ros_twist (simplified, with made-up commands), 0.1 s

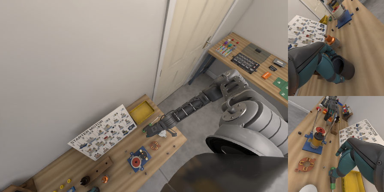R 220 -160 173, 0 0 -100, 46 89 0, 36, tips 15 12 125, 15 81 126, 6 44 74, -10 40 66. L 278 402 63, 14 3 -99, -18 98 0, 65, tips 15 -6 125, 24 -85 125, 6 -85 125, -10 -42 56. Base. Camera 200 -46 1026, 28 -32 -90, -75 -66 0

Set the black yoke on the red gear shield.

right_twist: {linear: {x: 0.000, y: 0.000, z: 0.000}, angular: {x: 0.00, y: 0.00, z: 0.00}}
right_gripper: {position: 0.035}
right_thumb: {thumb_x: 0.000, thumb_y: 0.000, thumb_z: 0.000}
right_index: {index_x: 0.000, index_y: 0.000, index_z: 0.000}
right_middle: {middle_x: 0.000, middle_y: 0.000, middle_z: 0.000}
right_ring: {ring_x: 0.000, ring_y: 0.000, ring_z: 0.000}
left_twist: {linear: {x: -0.001, y: 0.002, z: 0.070}, angular: {x: 0.00, y: 0.00, z: 0.00}}
left_gripper: {position: 0.050}
left_thumb: {thumb_x: 0.000, thumb_y: 0.000, thumb_z: 0.000}
left_index: {index_x: 0.000, index_y: 0.000, index_z: 0.000}
left_middle: {middle_x: 0.000, middle_y: 0.000, middle_z: 0.000}
left_ring: {ring_x: 0.000, ring_y: 0.000, ring_z: 0.000}
cmd_vel: {linear: {x: 0.000, y: 0.000}, angular: {z: 0.00}}
